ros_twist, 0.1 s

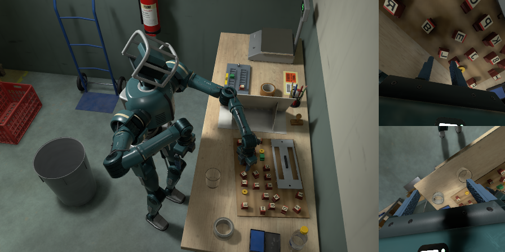R 360 -210 346, 0 0 -100, 0 100 0, 110. L 572 31 105, -1 0 -100, 87 -49 0, 39. Base. Camera 823 -923 1560, -34 55 -76, 87 50 -3

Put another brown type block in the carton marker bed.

right_twist: {linear: {x: 0.000, y: 0.000, z: 0.000}, angular: {x: 0.00, y: 0.00, z: 0.00}}
right_gripper: {position: 0.110}
left_twist: {linear: {x: 0.003, y: -0.004, z: -0.013}, angular: {x: 0.00, y: 0.00, z: 0.00}}
left_gripper: {position: 0.039}
cmd_vel: {linear: {x: 0.000, y: 0.000}, angular: {z: 0.00}}
